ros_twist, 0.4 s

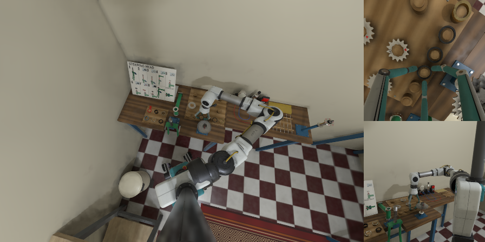R 418 -359 798, 0 0 -100, -80 60 0, 45, tips 0 -29 199, 25 14 200, -25 15 199. Base. Camera 106 -33 1783, 33 -14 -93, -41 -91 0

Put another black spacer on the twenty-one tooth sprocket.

twist: {linear: {x: 0.000, y: 0.001, z: -0.002}, angular: {x: 0.00, y: 0.00, z: 0.00}}
gripper: {position: 0.039}
thumb: {thumb_x: 0.000, thumb_y: 0.011, thumb_z: 0.002}
index: {index_x: -0.011, index_y: -0.008, index_z: 0.000}
middle: {middle_x: 0.010, middle_y: -0.006, middle_z: 0.001}
cmd_vel: {linear: {x: 0.000, y: 0.000}, angular: {z: 0.000}}
